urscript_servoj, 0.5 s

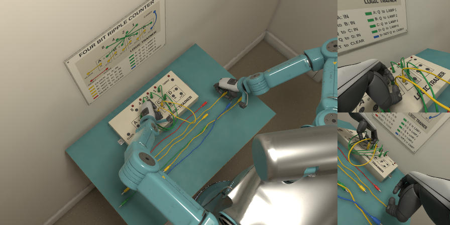R joints 86 66 -110 127 30 -52 80, 428 -239 103, -1 8 -100, 99 11 0, 4, tips 17 33 107, 18 61 108, 7 43 74. L joints 102 8 -146 77 160 11 5, 577 10 79, -6 -48 -87, -98 19 -4, 6, tips 18 -32 106, 18 -63 108, 6 -44 76. Torso joints 340. Base. Camera 151 345 1387, 27 -26 -93, -69 -73 0
servoj([1.4928, 1.1538, -1.9223, 2.2203, 0.5228, -0.9097, 1.3955]) # right
rq_move(243) # right
set_thumb([0.017, 0.033, 0.107]) # right
set_index([0.018, 0.061, 0.108]) # right
set_middle([0.007, 0.043, 0.074]) # right
servoj([1.7749, 0.1465, -2.5550, 1.3516, 2.7911, 0.1983, 0.0906]) # left
rq_move(240) # left
set_thumb([0.018, -0.032, 0.106]) # left
set_index([0.018, -0.063, 0.108]) # left
set_middle([0.006, -0.044, 0.076]) # left
set_torso([0.340])
set_base([0.000, 0.000, 0.0000])

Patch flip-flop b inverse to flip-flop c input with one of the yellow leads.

servoj([1.4568, 1.1635, -1.9799, 2.3220, 0.3678, -1.0418, 1.4865]) # right
set_thumb([0.017, 0.034, 0.106]) # right
servoj([1.7994, 0.0825, -2.5683, 1.2477, 2.6707, -0.0025, 0.0009]) # left
rq_move(255) # left
set_thumb([0.018, -0.037, 0.106]) # left
set_index([0.019, -0.057, 0.108]) # left
set_middle([0.006, -0.044, 0.075]) # left
set_base([0.000, 0.000, -0.0003])
